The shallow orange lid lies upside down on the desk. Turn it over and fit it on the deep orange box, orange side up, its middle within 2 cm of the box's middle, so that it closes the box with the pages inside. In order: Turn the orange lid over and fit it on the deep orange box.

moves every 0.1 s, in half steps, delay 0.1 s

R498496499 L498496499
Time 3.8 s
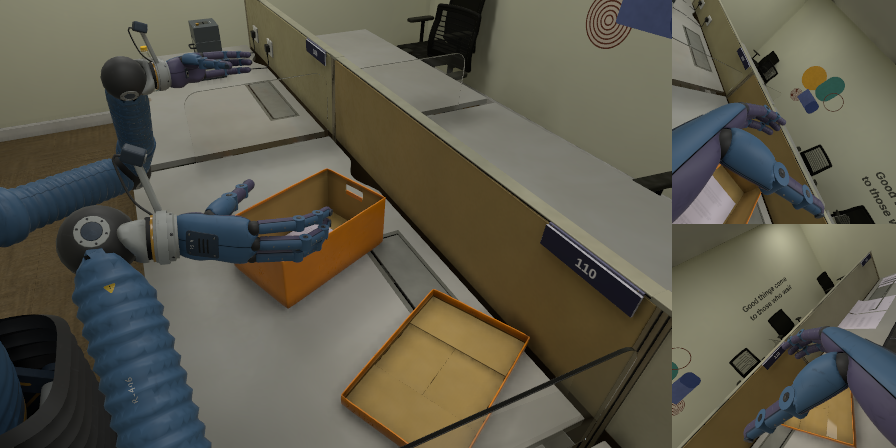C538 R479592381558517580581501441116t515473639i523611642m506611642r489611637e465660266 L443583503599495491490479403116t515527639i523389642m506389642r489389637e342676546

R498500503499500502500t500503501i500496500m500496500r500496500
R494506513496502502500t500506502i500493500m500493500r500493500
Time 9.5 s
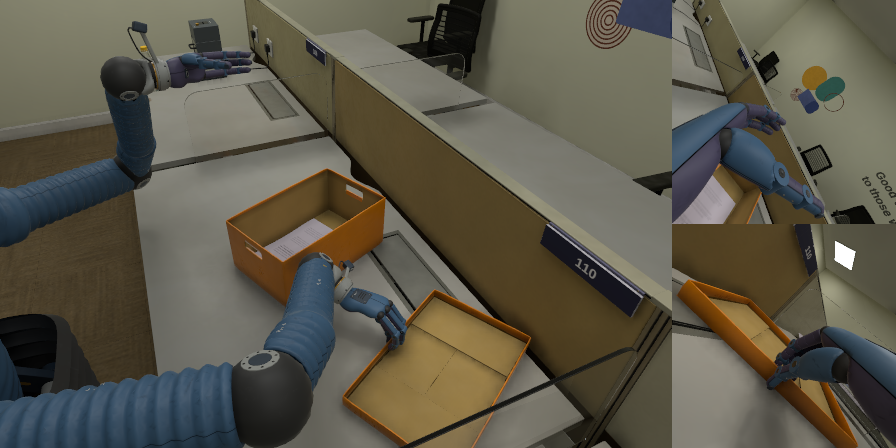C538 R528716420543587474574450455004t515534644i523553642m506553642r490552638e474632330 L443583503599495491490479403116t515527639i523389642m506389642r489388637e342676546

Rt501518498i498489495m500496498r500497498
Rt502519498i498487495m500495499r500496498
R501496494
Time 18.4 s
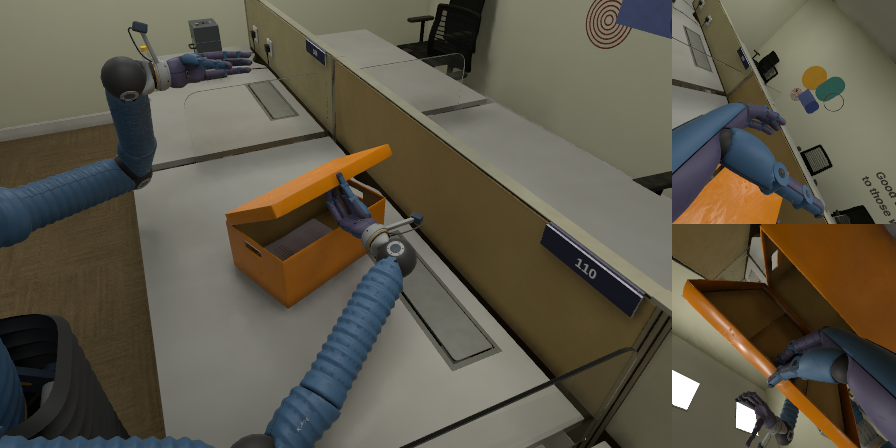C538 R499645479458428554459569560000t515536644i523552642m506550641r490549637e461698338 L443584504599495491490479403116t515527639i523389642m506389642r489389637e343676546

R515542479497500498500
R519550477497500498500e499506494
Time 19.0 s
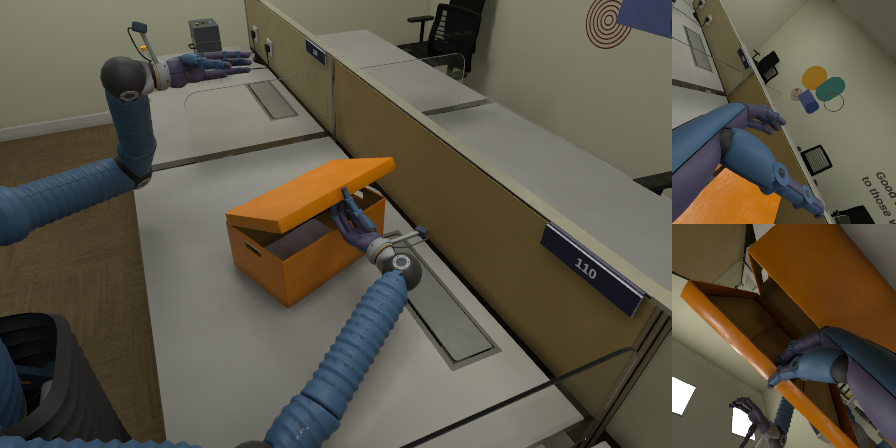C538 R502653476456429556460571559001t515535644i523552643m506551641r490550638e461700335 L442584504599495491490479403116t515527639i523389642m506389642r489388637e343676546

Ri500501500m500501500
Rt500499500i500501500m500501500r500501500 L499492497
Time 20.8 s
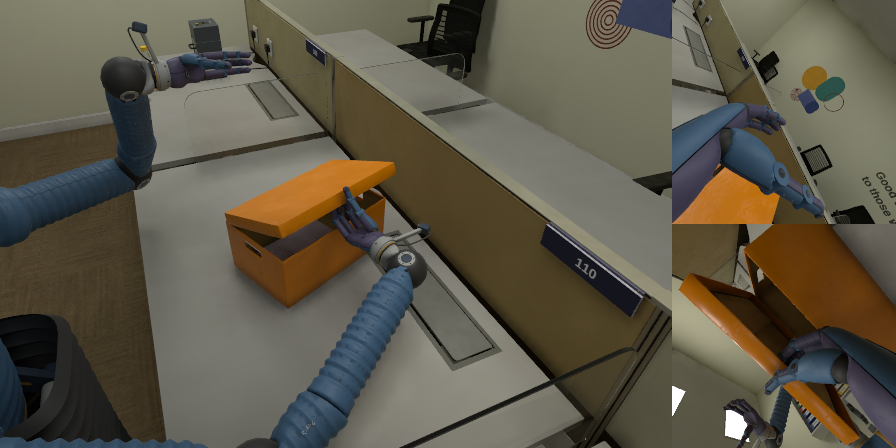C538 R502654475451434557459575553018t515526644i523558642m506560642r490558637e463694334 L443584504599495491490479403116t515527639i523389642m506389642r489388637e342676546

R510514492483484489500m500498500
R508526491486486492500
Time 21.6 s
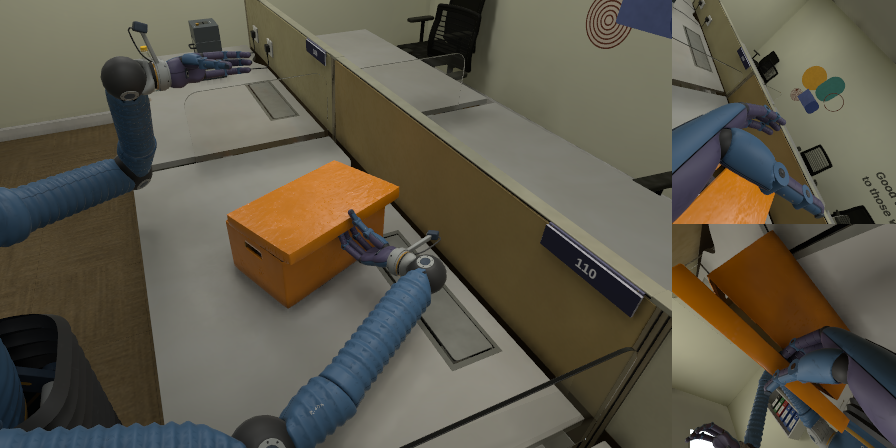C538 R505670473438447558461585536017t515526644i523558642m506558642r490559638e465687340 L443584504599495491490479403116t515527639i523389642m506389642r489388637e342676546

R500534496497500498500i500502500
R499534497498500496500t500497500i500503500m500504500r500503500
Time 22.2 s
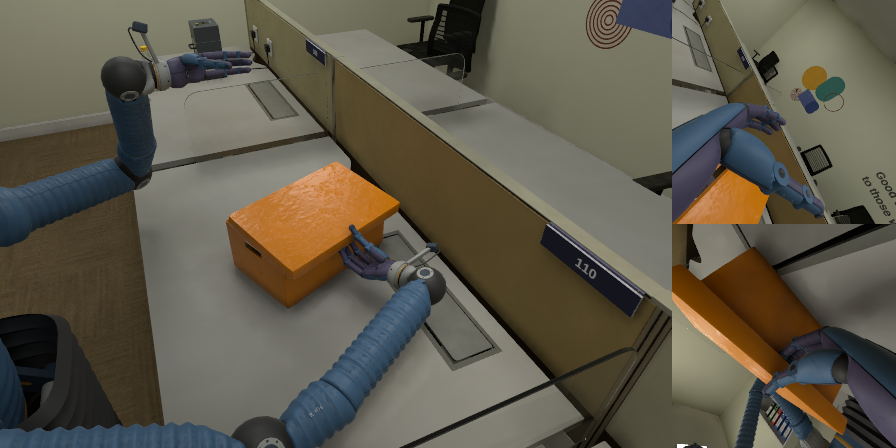C538 R506681472434453559466588532027t515521644i523564642m506563642r490563638e464688340 L443584504599495491490479403116t515527639i523389642m506389642r489388637e342676546

R510528487483496482500t500497500i500502500m500503500r500503500
R506520490482494479500t500499500
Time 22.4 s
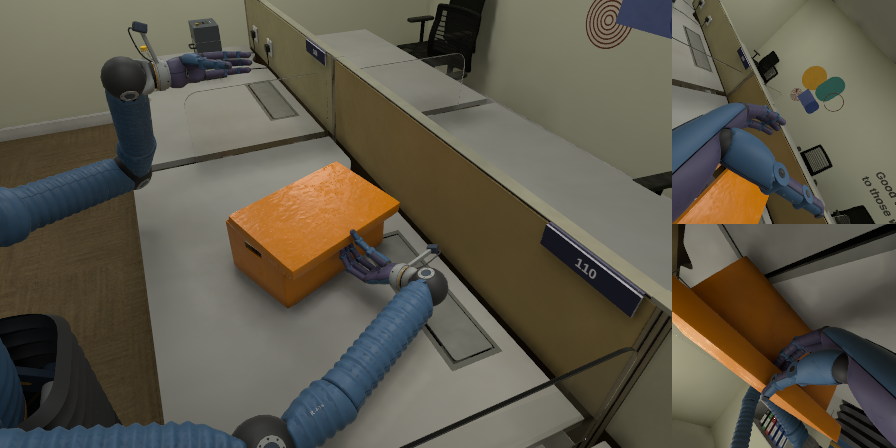C538 R507685471431461561471592526033t515517644i523566642m506564642r490565638e465687340 L443584504599495491490479403116t515527639i523389642m506389642r489388637e342676546

R503510495482492477500r500501500
R499498502482492477500t500501500
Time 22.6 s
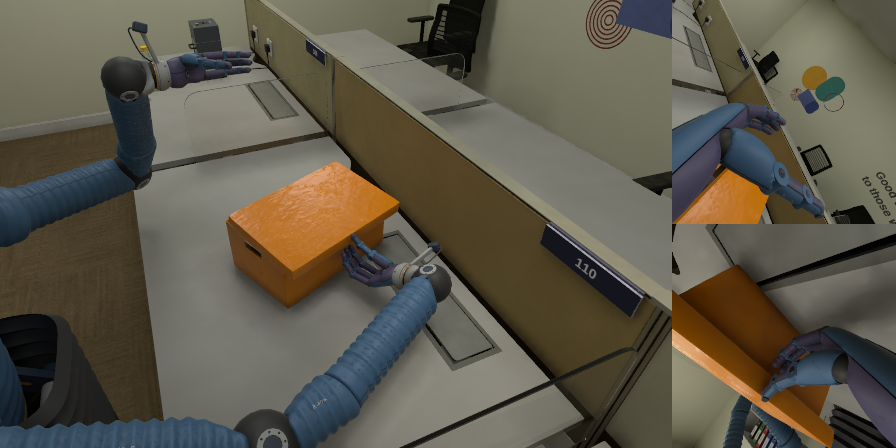C538 R507689471427470562477595519035t515516644i523566642m506566642r490567638e466683340 L443584504599495491490479403116t515527639i523389642m506389642r489388637e342676546

R491490506484494481500
R484492511488496485500
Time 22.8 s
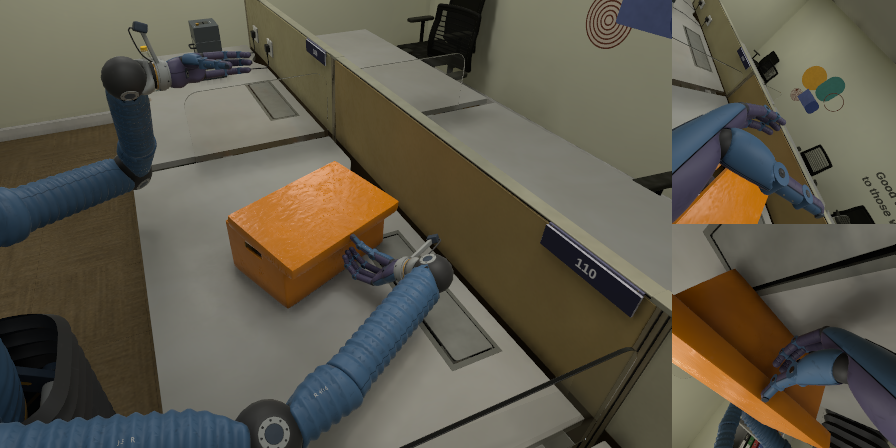C538 R507689471424480561485598512035t515516644i523566642m506566642r490567638e467679342 L443584504599495491490479403116t515527639i523389642m506389642r489388637e342676546

R483494513491496488500
R483494515492496490500
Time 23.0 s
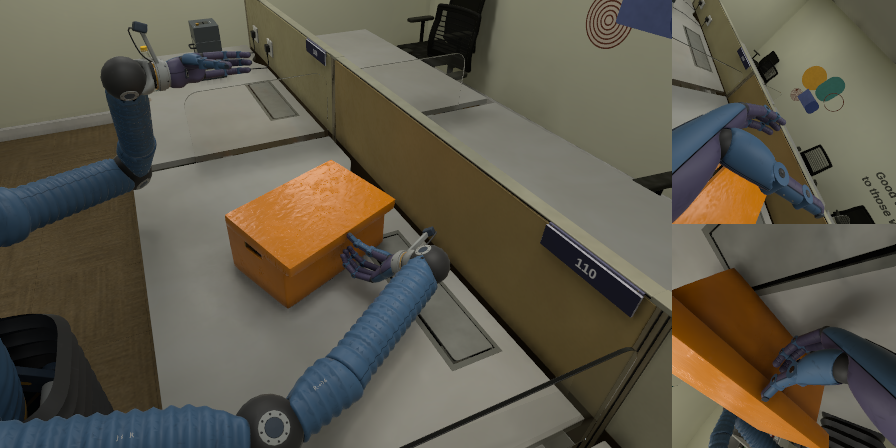C538 R505689473422486561489599508034t515517644i523566642m506566642r490567638e468676343 L443584504599495491490479403116t515527639i523389642m506389642r489388637e342676546

R483492515494498491500e501478522
R484494511495498492500
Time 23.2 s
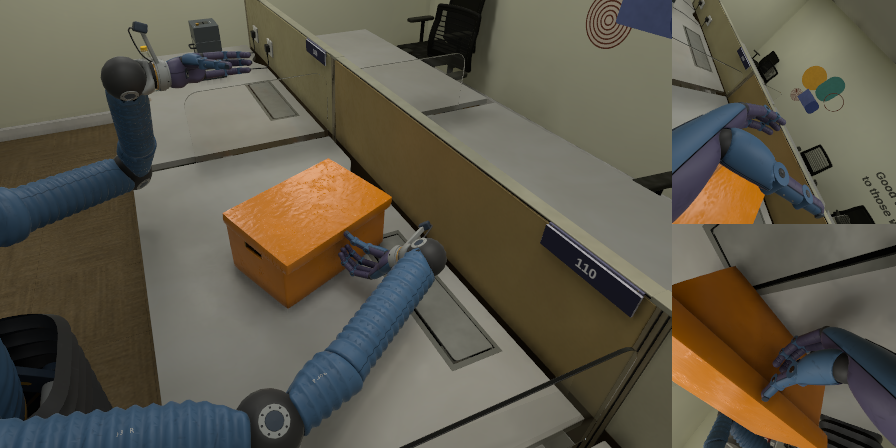C538 R504689475421491560492600505034t515517644i523566642m506566642r490567638e468674344 L443584504599495491490479403116t515527639i523389642m506389642r489388637e342676546

R490492505
R493496503499500497500
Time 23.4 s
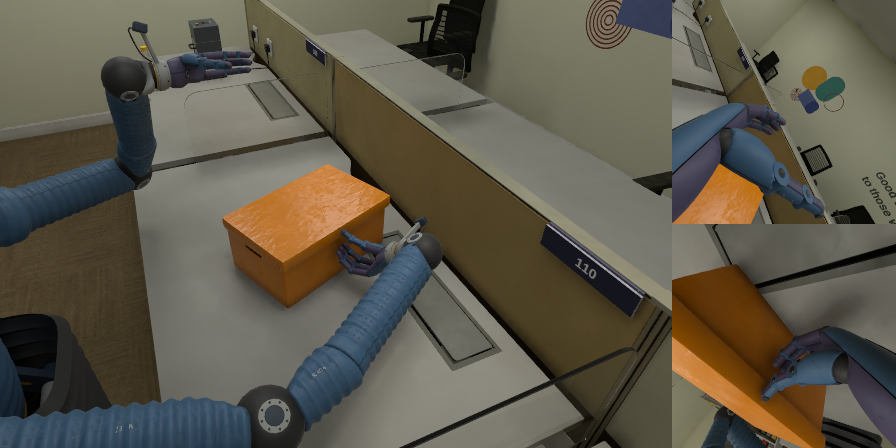C538 R502689476420494560495600504034t515517644i523566642m506566642r490567638e468672344 L443584504599495491490479403116t515527639i523389642m506389642r489388637e342676546

R497496501498500499500
hold
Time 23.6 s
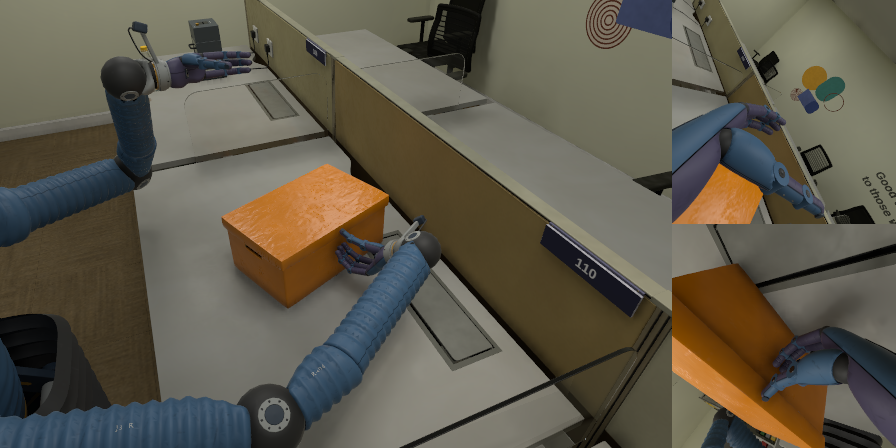C538 R502689476420494560496600504034t515517644i523566642m506566642r490567638e468672345 L443584504599495491490479403116t515527639i523389642m506389642r489388637e342676546

hold
hold
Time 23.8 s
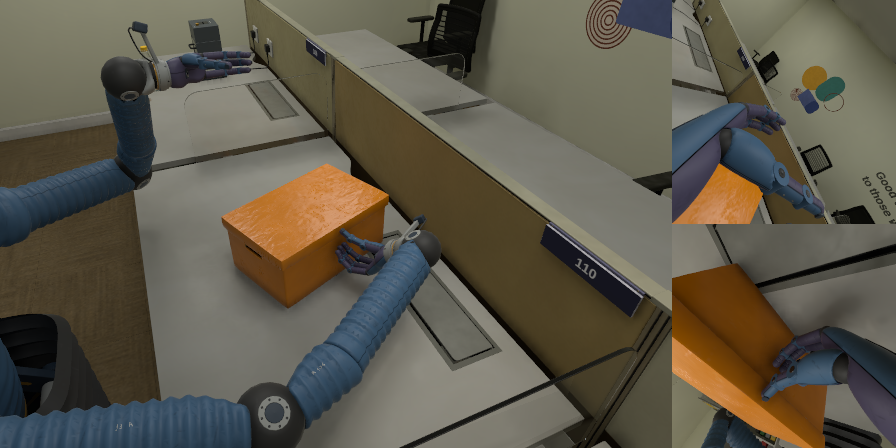C538 R502689476420495560495600503034t514517644i523566642m506566642r490567638e468672345 L443584504599495491490479403116t515527639i523389642m506389642r489388637e342676546

R504494490t501496500i500503500m500503500r500503500
R513492482t501497500i500501500m500501500r500501500
R525486471t500495500i500504500m500504500r500504500
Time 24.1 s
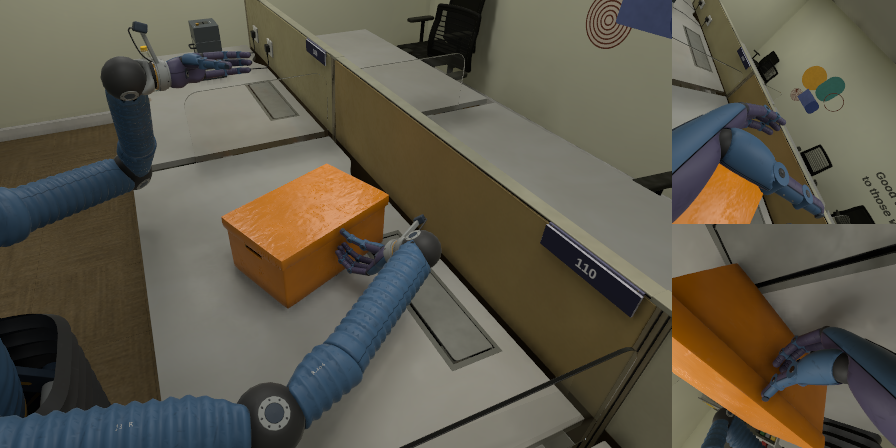C538 R503688475420495560495600503037t515515644i523568642m506568642r490568638e468671344 L443584504599495491490479403116t515527639i523389642m506389642r489388637e342676546

R533482462t500499500i500501500m500501500r500501500
R536470457501502498500t500496500i500504500m500505500r500505500
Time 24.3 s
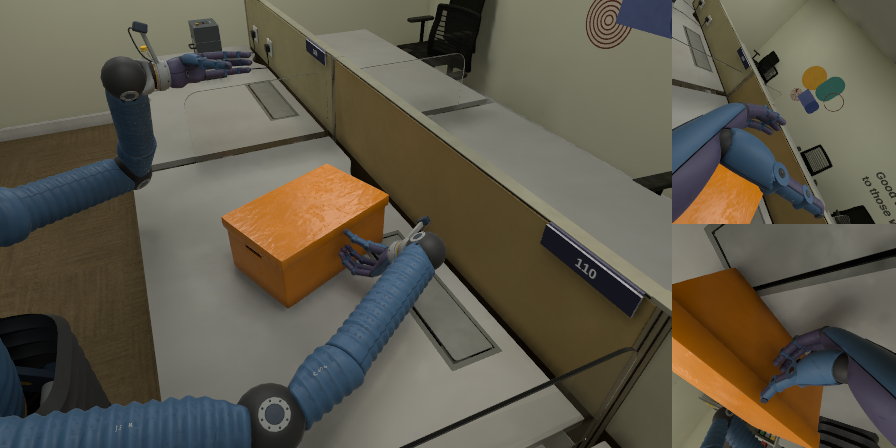C538 R505688473420495560496600503039t515514644i523568642m506568643r489569638e469671344 L443584504599495491490479403116t515527639i523389642m506389642r489388637e342676546

R536458457t500499500i500502500m500502500r500502500
R534444460t500495500i500505500m500505500r500505500
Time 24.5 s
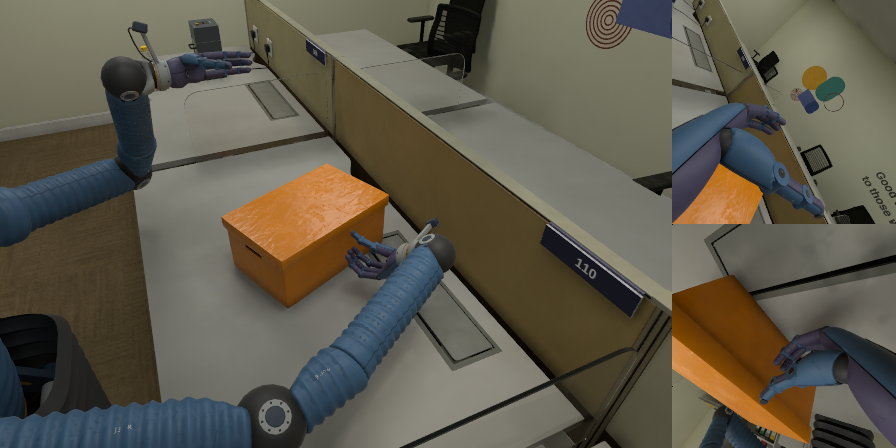C538 R509685469420495560496600503042t515513644i523570642m506570643r489571638e469669342 L443584504599495491490479403116t515527639i523389642m506389642r489388637e342676546

R530440467t500493499i500507500m500506500r500506500
R520450475t500490499i500509500m500509500r500509500
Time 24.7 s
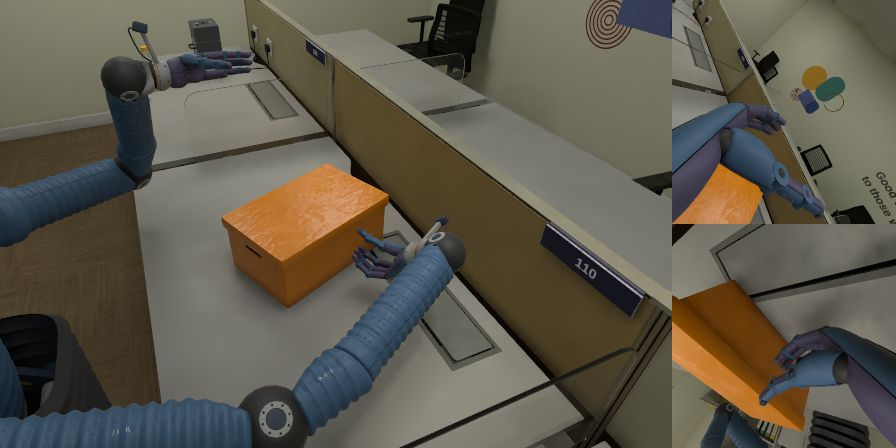C538 R513680465420495560496600503046t515511644i523572642m506572643r489573638e470666341 L443584504599495491490479403116t515527639i523389642m506389642r489388637e342676546

R512466484t500489498i500510500m500511500r500510500e502474513
R505482492t500489498i500511500m500511500r500511500
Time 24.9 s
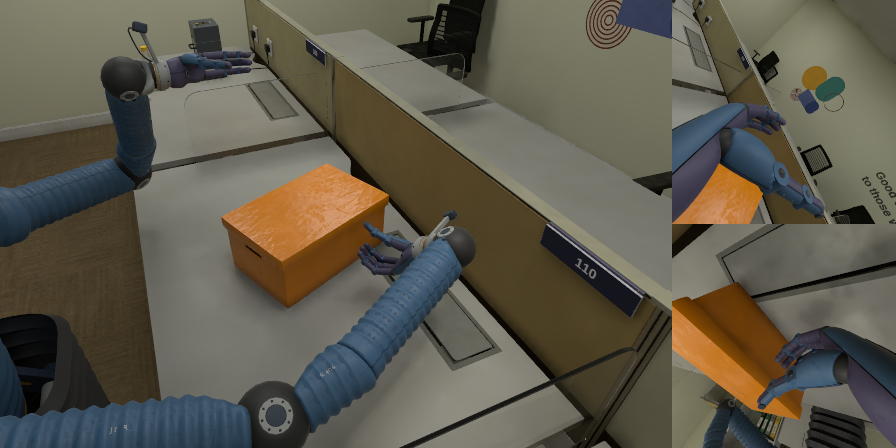C538 R516674462420495560496600503058t515505644i523578642m506578643r489578638e471663340 L443584504599495491490479403116t515527639i523389642m506389642r489388637e342676546

Rt500489498i500511500m500511500r500511500
Rt500490502i500511500m500511500r500511500
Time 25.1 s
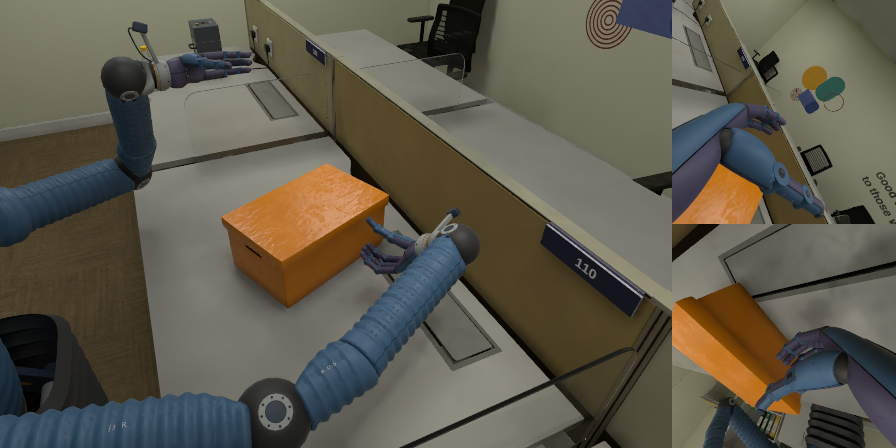C538 R517673461420495560496600503071t515498643i523584642m506585643r489585638e471661340 L443584504599495491490479403116t515527639i523389642m506389642r489388637e342676546

Rt500493501i500511500m500511500r500511500
Rt500493500i500511500m500511500r500511500
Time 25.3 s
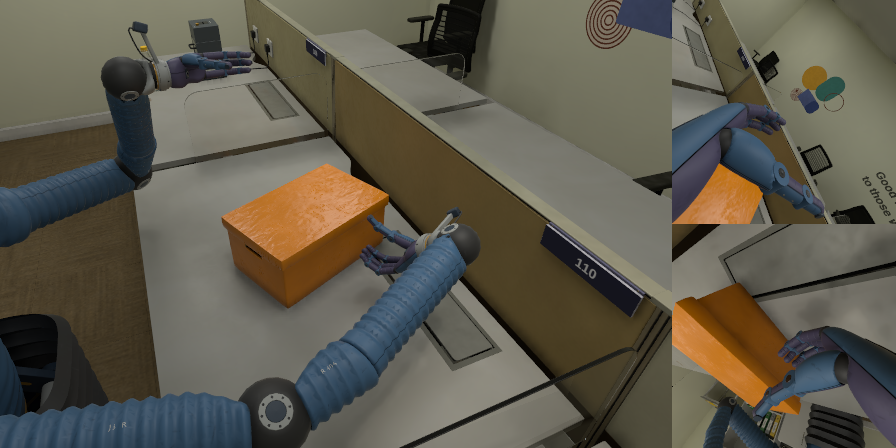C538 R517673461420495560496600503085t515492643i523592642m506592643r489592638e471661340 L443584504599495491490479403116t515527639i523389642m506389642r489388637e342676546

Rt500487497i500511500m500511500r500511499
R498496496t500486496i500511500m500511500r500511499
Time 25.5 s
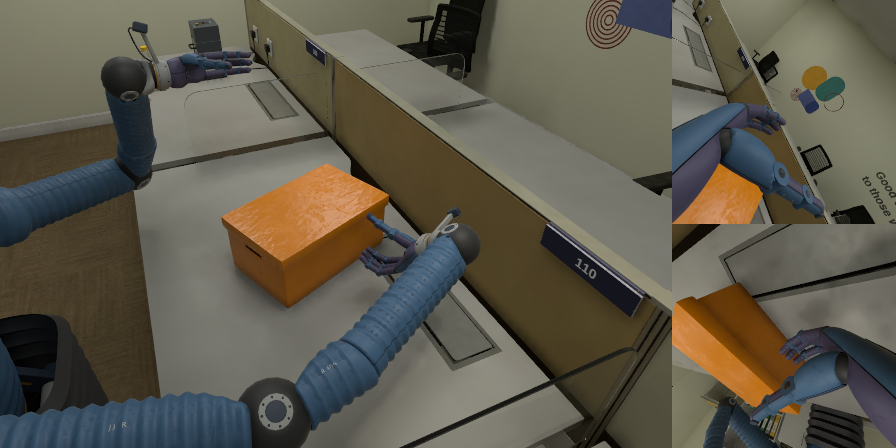C538 R517673461420495560496600503096t515488643i523599643m506599643r489599638e471661340 L443584504599495491490479403116t515527639i523389642m506389642r489388637e342676546

Rt500488496i500509499m500509499r500509500
hold
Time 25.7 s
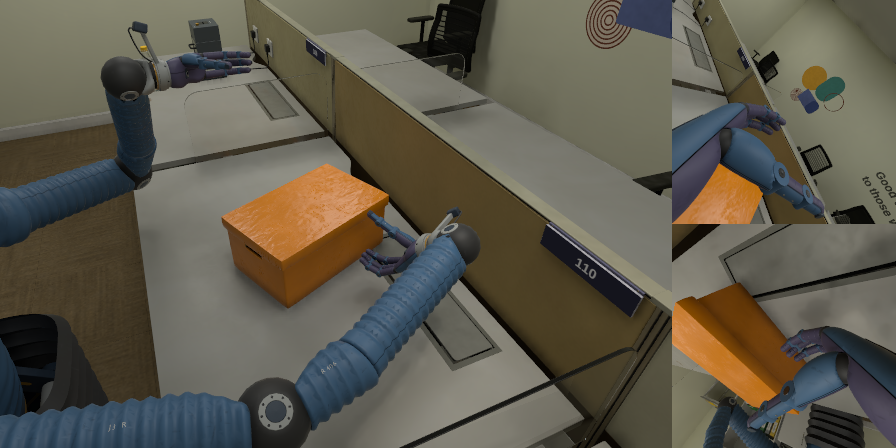C538 R517673461420495560496600503112t515479641i523606643m507606643r489606637e471661340 L443584504599495491490479403116t515527639i523389642m506389642r489388637e342676546

Ri500502500r500502500
hold
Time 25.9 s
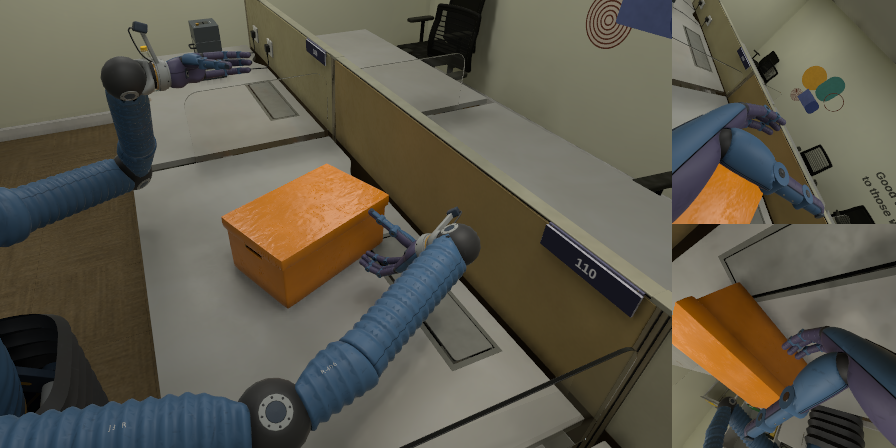C538 R517672461420495560496600503116t515474639i523611642m507611642r489612638e471661340 L443584504599495491490479403116t515527639i523389642m506389642r489388637e342676546

hold
hold
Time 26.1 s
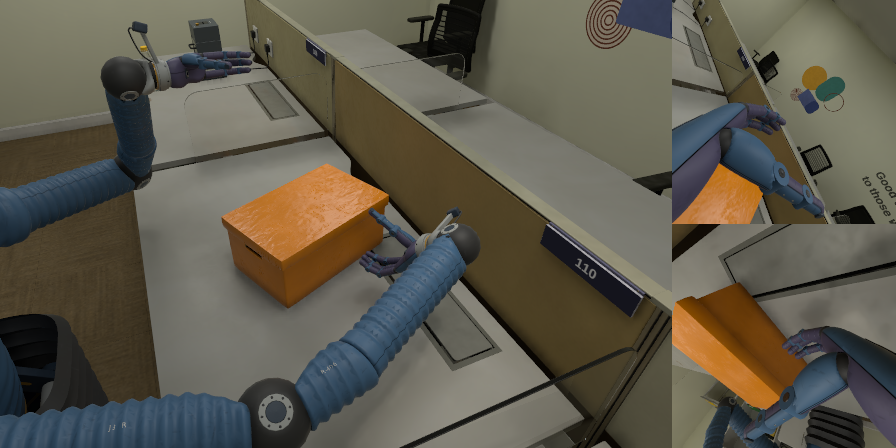C538 R517672461420495560496600503116t515473639i523611642m507611642r489612637e471661340 L443584504599495491490479403116t515527639i523389642m506389642r489388637e342676546

hold
hold
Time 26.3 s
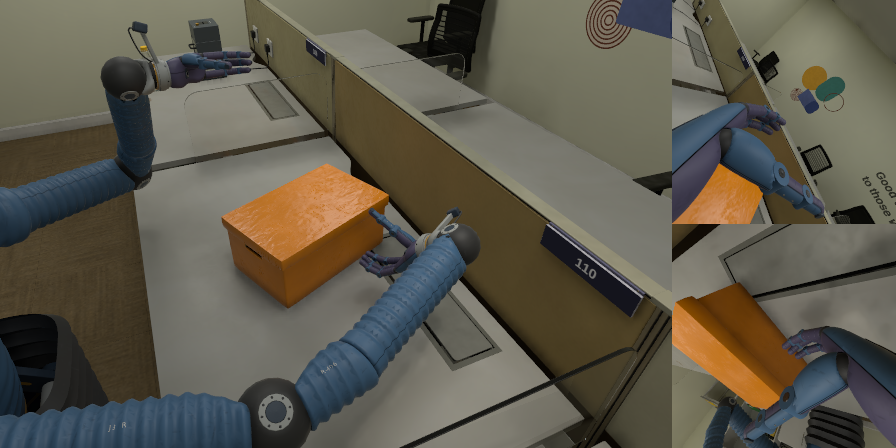C538 R517673461420495560496600503116t515473639i523611642m507611642r489612637e471661340 L443584504599495491490479403116t515527639i523389642m506389642r489388637e342676546

hold
hold
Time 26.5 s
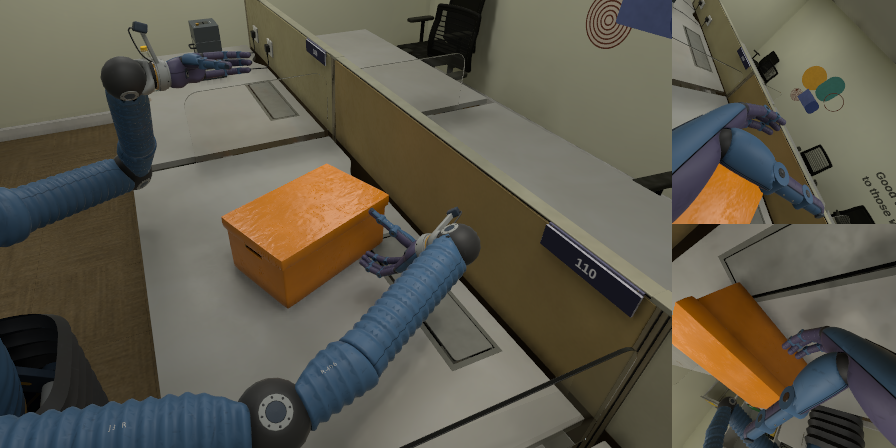C538 R517673461420495560496600503116t515473639i523611642m507611642r489612637e471661340 L443584504599495491490479403116t515527639i523389642m506389642r489388637e342676546

hold
hold
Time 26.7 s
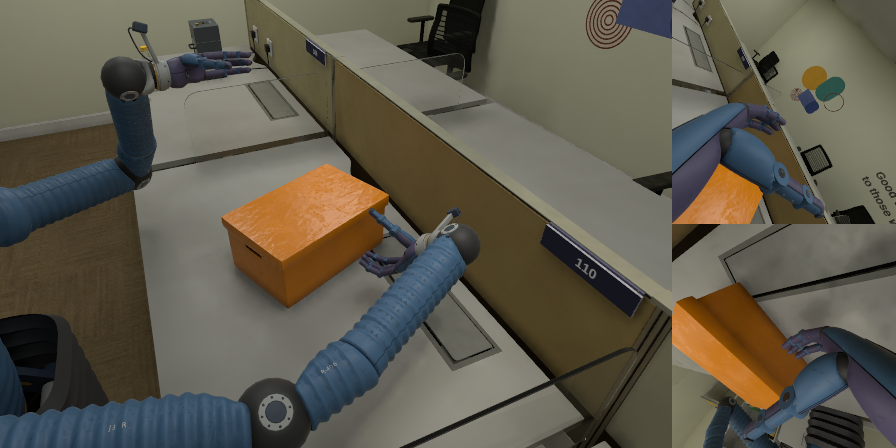C538 R517673461420495560496600503116t515473639i523611642m507611642r489612637e471661340 L443584504599495491490479403116t515527639i523389642m506389642r489388637e342676546

done
